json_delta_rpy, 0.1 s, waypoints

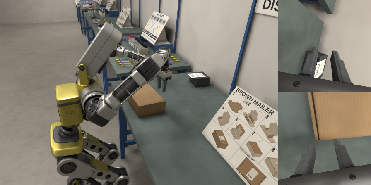R 447 -48 161, 0 0 -100, -14 99 0, 36. L 695 313 130, 90 25 -36, 37 -1 93, 26. Base. Camera -61 -1003 724, 32 82 -48, 94 -35 1

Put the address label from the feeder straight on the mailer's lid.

{"right": {"position": {"x": -0.2, "y": -0.8, "z": 0.1}, "rotation": {"roll": 0.1, "pitch": 0.0, "yaw": 0.0}}, "left": {"position": {"x": 0.0, "y": -0.7, "z": -0.1}, "rotation": {"roll": -0.3, "pitch": 0.3, "yaw": 0.3}}, "base": {"forward": -6.2, "left": 0.0, "turn_left": -6.7}}
